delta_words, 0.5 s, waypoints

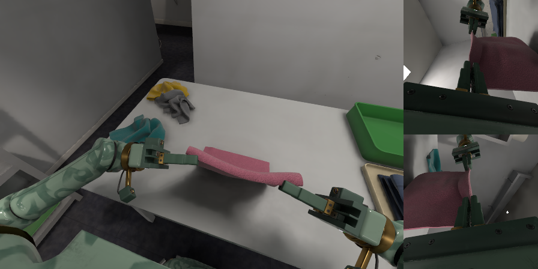R 169 306 120, -87 -9 49, -14 -90 -42, 4. L -20 307 183, 99 -9 -12, 13 89 44, 4. Base. Head 18 50. Camera 515, 0 77 64, 100 0 0

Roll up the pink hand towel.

R away 2 tipaway 19 tipright 6 close 4 L right 1 up 1 away 1 tipaway 19 tipright 6 open 2 B500500500 E500500
